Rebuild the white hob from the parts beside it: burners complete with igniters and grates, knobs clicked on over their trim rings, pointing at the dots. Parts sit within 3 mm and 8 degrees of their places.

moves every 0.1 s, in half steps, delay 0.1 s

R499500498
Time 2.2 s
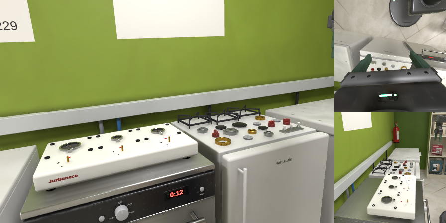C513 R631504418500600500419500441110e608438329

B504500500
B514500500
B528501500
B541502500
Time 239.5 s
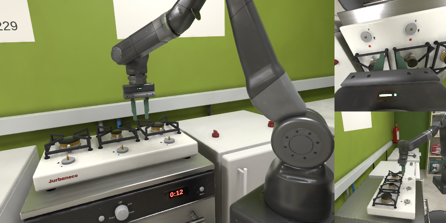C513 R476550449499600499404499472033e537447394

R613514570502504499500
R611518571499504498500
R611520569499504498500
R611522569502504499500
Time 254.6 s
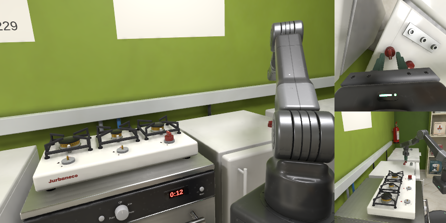C513 R649584524500600500443500418033e605485454

R499506496
hold
R499498498500500500467
hold
hold
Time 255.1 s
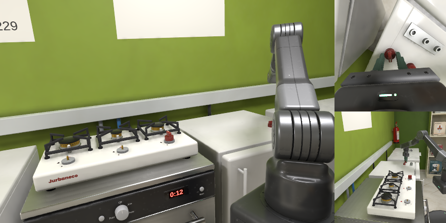C513 R649586524500600500443499418033e605485454

hold
hold
hold
hold
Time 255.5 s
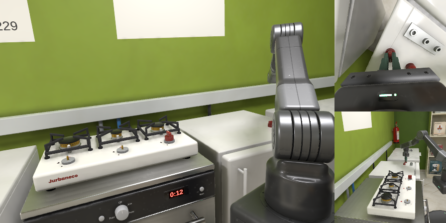C513 R649586524500600500443499418009e605485454

hold
R492474494502502499500
R477450486502504499500
R448434472500506500500
R420434457498508501500
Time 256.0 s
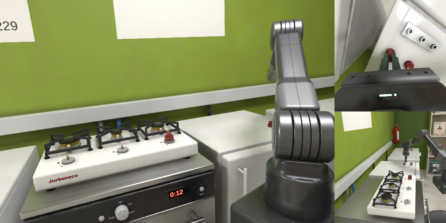C513 R646579523500600500441500419009e601478450

R402440446500510500500
R393450443500510500500
R390458441498510501500
R388464440498510501500
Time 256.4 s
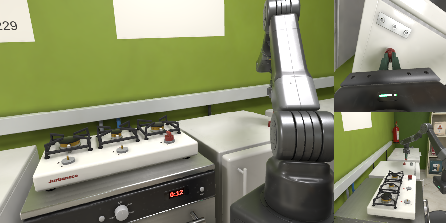C513 R625568512500600500436501424009e588462437

R388468440499510502500
R388470440501510502500
R388474440500510500500
R385476439498510501500
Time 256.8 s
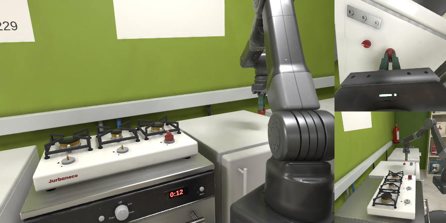C513 R601561500500600501430501429009e577452423

R385478439499510502500
R388478440501510502500
R386480440500508500500
R385482439498508501500
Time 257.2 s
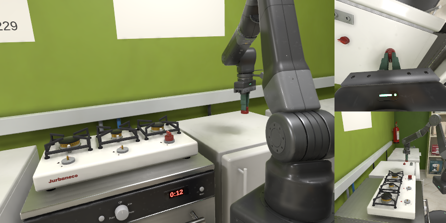C513 R577557487500600500425501434009e568445409

R385482439499510502500
R385484439499510502500
R383486439499510502500
R384488441500510500500
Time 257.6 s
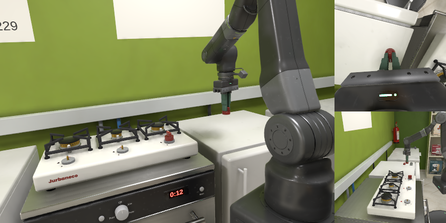C513 R552554475500600500420500439009e562442398

R385488439500510500500
R385490439499510502500
R384490441499510502500
R384492441499510502500
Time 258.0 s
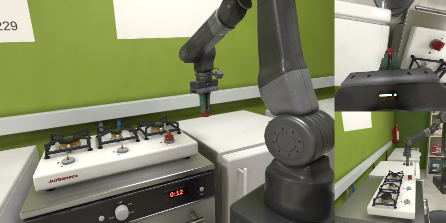C513 R528552462500600500416500446009e558441391

R383494439499510502500
R384496441499510502500
R382498442498510501500
R382500442498510501500
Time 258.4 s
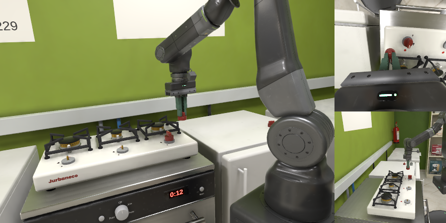C513 R503551450500600500412500452009e550442389

R383502439501510502500
R384504441501510502500
R384508441499508502500
R385514443499508502500
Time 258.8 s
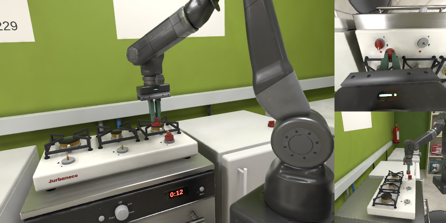C513 R478551437500600500409500459009e538445387

R394522446499508502500
R408528452499508502500
R438532469
R466530483
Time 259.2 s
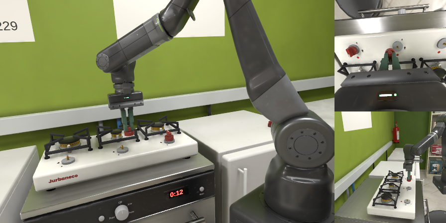C513 R457556427500600500407500464009e525451386

R486518494500500500500
hold
hold
hold
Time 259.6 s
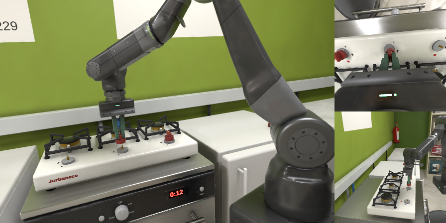C513 R454560425500600500407500464009e523452387

hold
hold
R507498502
hold
hold
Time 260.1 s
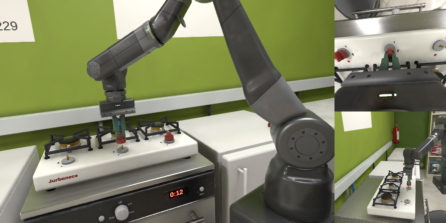C513 R455560426500600500407500464009e523452387

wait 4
R504512499502500501500
R504526499
R504530499
R502524501
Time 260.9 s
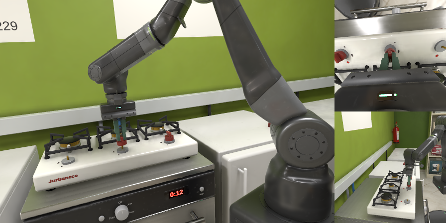C513 R455563426499600501407500464009e521453387

R502512501
hold
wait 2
R502506499
R502512499
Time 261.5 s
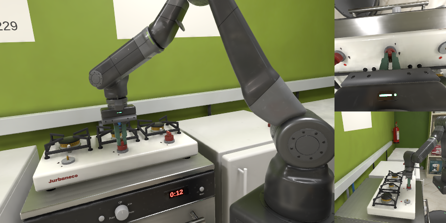C513 R455566426499600501407500464009e520454387

R502516499
R502520499
hold
hold
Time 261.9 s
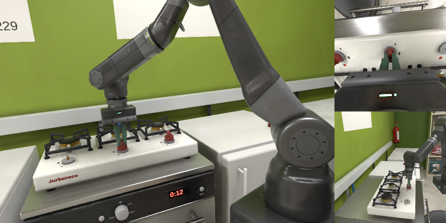C513 R455566426499600501407500464009e520454388

R502506499
R502496499
R502494499
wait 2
R502494501500500500514
hold
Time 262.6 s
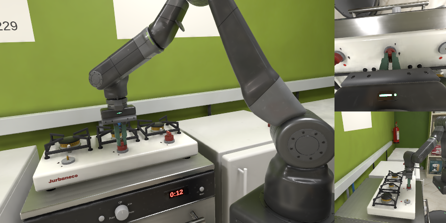C513 R455566426500600501407500464009e520454387

hold
R504496499
hold
hold
hold
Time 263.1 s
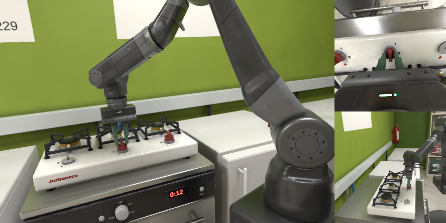C513 R455565426500600501407500464023e521453387

R504476501
R512454505501504502500
R547450523501514502500
R582462544500524500510
R605476558500530500500
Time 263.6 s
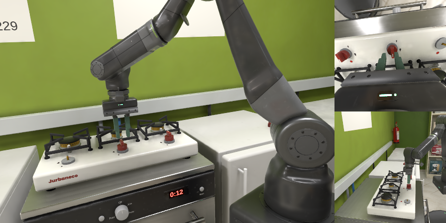C513 R461558429499600501404499471023e530449387

R615488561499534498500
R619494562499534498500
R620498564500534500500
R618502565502532499500
